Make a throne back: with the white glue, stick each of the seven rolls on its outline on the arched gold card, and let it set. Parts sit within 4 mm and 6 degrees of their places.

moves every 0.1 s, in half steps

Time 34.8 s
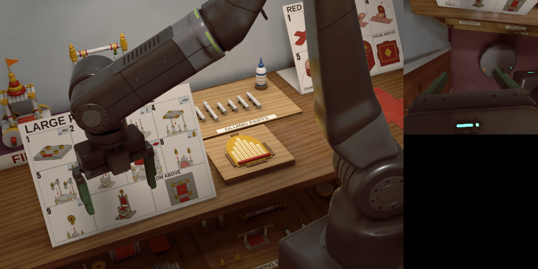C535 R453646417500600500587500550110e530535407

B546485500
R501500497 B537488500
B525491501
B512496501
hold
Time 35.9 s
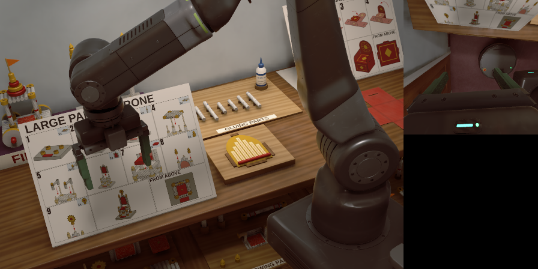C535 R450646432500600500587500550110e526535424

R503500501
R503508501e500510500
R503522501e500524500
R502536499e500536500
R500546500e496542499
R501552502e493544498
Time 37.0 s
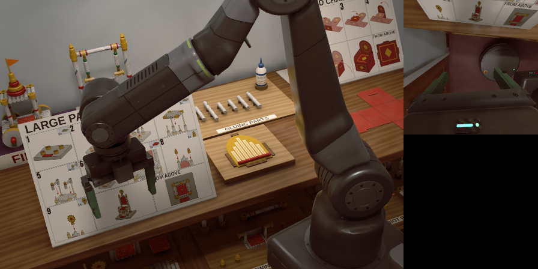C535 R450666431500600500587500550110e525553424

R501538502e500540500
R501538502e500540500
R502538499e500540500
R503536501e502540499
R503530501e506540500
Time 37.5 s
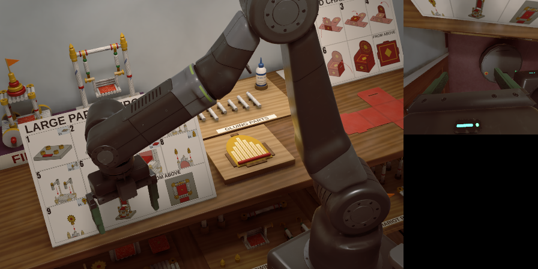C535 R450677432500600500587500550110e525564424

R503518501e506528500
R502504499
hold
hold
hold
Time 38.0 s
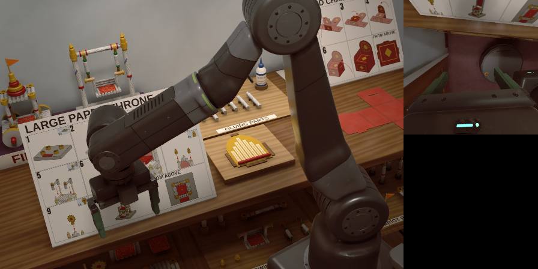C535 R450679432500600500587500550110e526568424

hold
R512502511499504503460
R524504521496510506460
R541504535493518511460
R557506551491526516500
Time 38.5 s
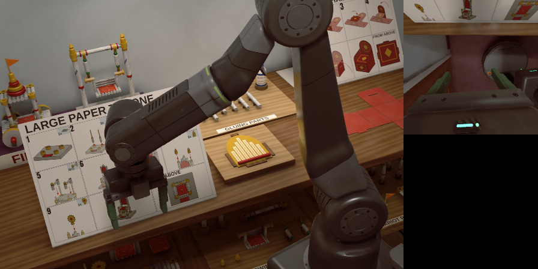C535 R457680437494600496591507541086e531566426

R572510564487532519460
R581512572486536522480
R585512577485538524500
R585510579485538524500
R585510579486538522500
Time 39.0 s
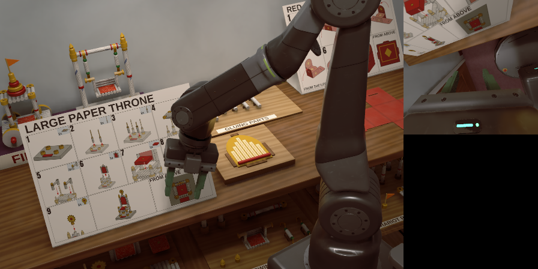C535 R479683457470595488595531505056e551562431

R585510577486538522500
R582512576486536522500
R580510575486536522500
R578510575485536520500
R576510576487534519500
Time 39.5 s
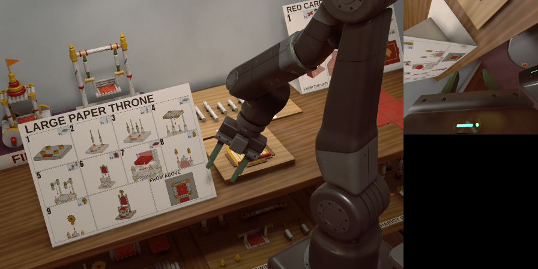C535 R501686478447585490582547468056e558561432

R578510575487534519500
R580510576486536522500
R582510580484536522500
R585510583484538522500
R584510586484538522500
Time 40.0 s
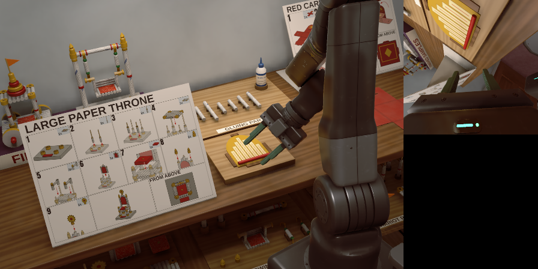C535 R523688499429571501554555437056e559564451

R580508589486538522500
R576506595484540522500
R568502602485540524500
R558498609485540524500
R549494614485540524500
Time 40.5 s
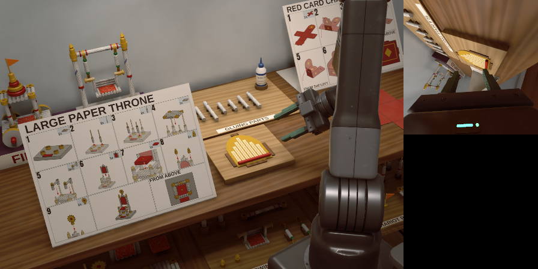C535 R542689528419555520514552416056e572572474

R537492618486540522500
R526488622486538522500
R518486623486538522500
R512484625486536522500
R508482624488536521500
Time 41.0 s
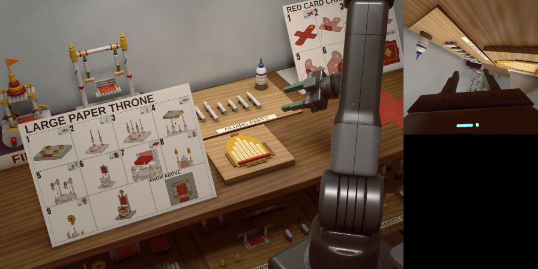C535 R548686562419542541474538411056e579580488

R506482625488536521500
R508484624486536522500
R508484624486536522500
R506490620488536521500
R500502614486538522500
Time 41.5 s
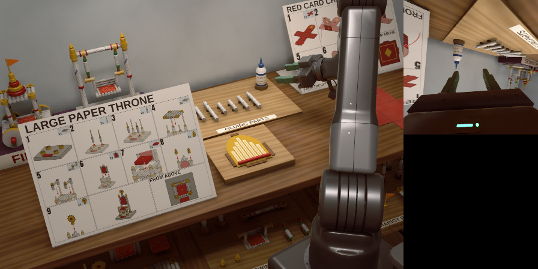C535 R551683595429534562440518422056e579589499

R494522597486538522500
R487538574488536521500
R485542549491528516500
R486532528493520511500
R489520510
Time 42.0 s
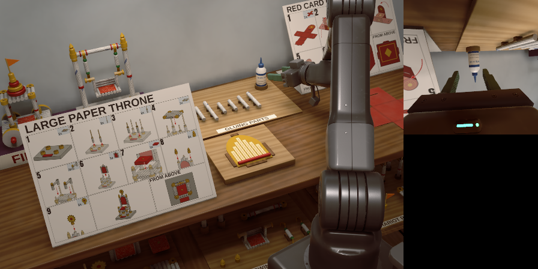C535 R549693611442531575421500439056e576599509

R494508500498504501500
hold
hold
hold
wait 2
R496496495
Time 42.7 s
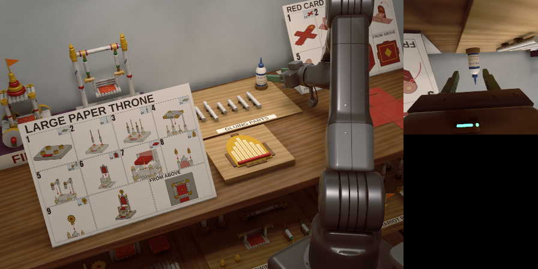C535 R548693611442531575420500439056e576599510

R498494494
R499496496
hold
hold
R489502504
R477508512503500501500
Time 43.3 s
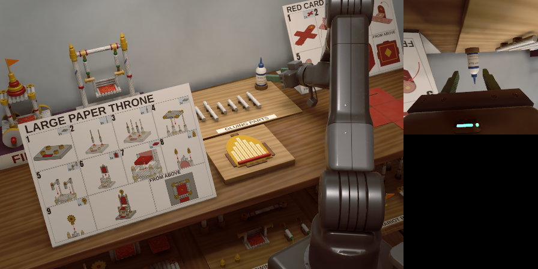C535 R547693611442531575420500439056e575599510

R467514522
R465516528
R465514535
R470514535
R476510529
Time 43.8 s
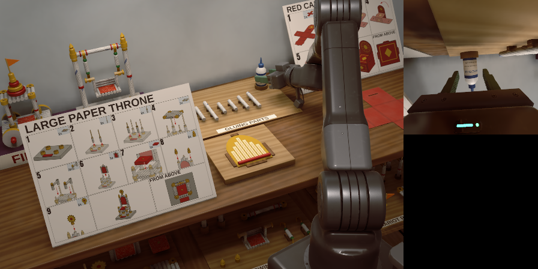C535 R539698620442530576421500439056e570606516

R482506521
R489502510
hold
hold
hold
R499498498500500500475
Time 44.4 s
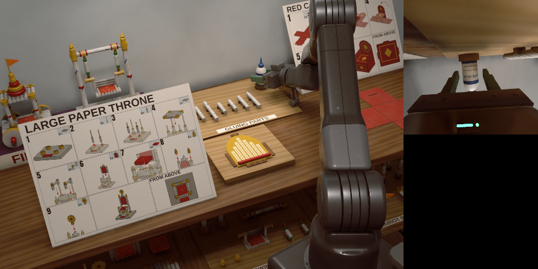C535 R536699623442530576420500439056e569608518

hold
hold
hold
hold
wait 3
R501482497
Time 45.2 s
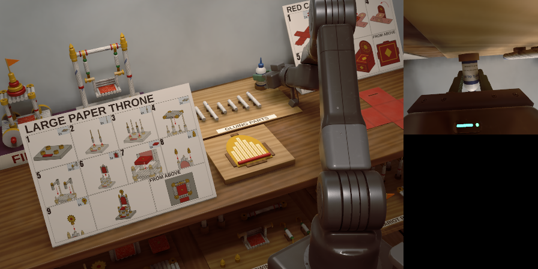C535 R536699623442531576420500439033e569608518

R501466496502500499500
R496444487506496494500
R490434476512490485500
R484444459523484473500
R479466444530478463500
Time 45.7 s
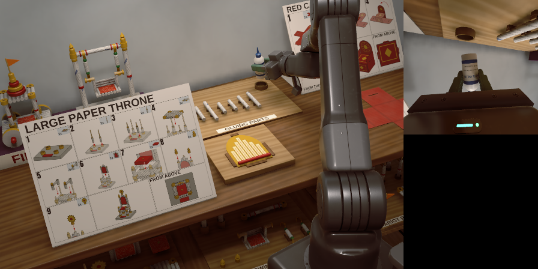C535 R534686617440530574428519434033e568599510

R477480436534476457500
R476486434536474456500
R475488432534472457500
R475488432534472457500
R475488432536472456500
